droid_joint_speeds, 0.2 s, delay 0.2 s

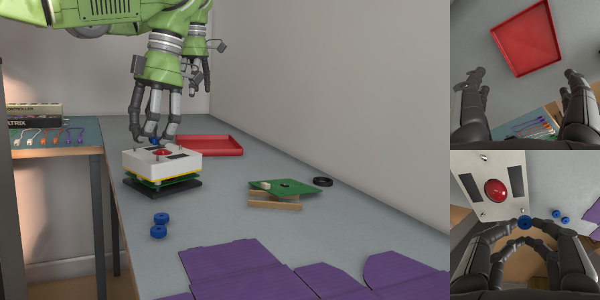R joints -41 -17 64 53 120 144 -160, 354 28 124, -12 -17 -98, 80 -60 0, 19, tips 19 -17 146, 18 18 146, -18 5 146, -18 -6 146. L joints 49 -33 66 78 58 -146 100, 297 445 170, 0 0 -100, 0 -100 0, 126, tips 18 74 147, 18 -74 147, -18 -74 147, -18 74 147. Torso joints 780. Base. Camera 632 -545 270, -22 94 -26, 97 24 4

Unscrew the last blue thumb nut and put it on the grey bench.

[0.33, 0.10, -0.49, 0.59, 0.23, 0.16, 1.70, 0.97, 0.000, 0.000, 0.000, 0.000, 0.000, 0.000, 0.000, 0.000, 0.000, 0.000, 0.000, 0.000, 0.01, -0.01, 0.00, 0.01, 0.00, 0.00, 0.00, 0.00, 0.000, 0.000, 0.000, 0.000, 0.000, 0.000, 0.000, 0.000, 0.000, 0.000, 0.000, 0.000, 0.000, 0.000, 0.000, 0.00]
